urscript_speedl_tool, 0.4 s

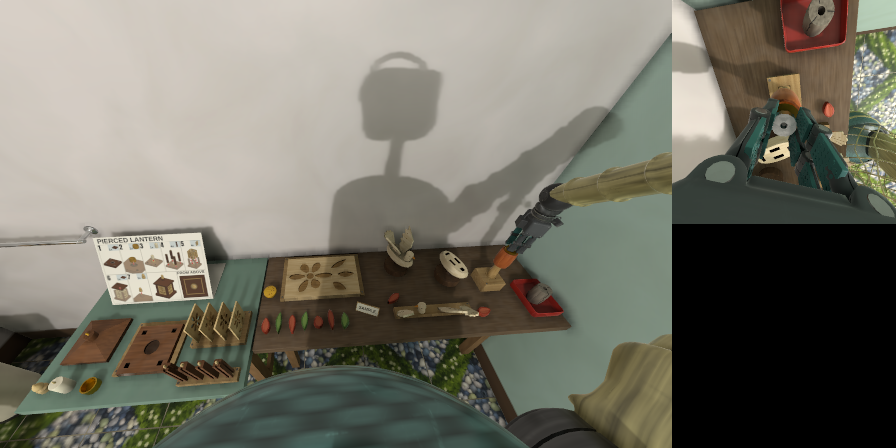R 691 653 571, -1 100 2, -35 1 -94, 26. Camera 918, 0 69 73, 100 0 0

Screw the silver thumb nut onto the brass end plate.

speedl(in_tool([-0.002, 0.000, 0.002, 0.00, 0.03, 1.95]), a=5)
rq_move(216)
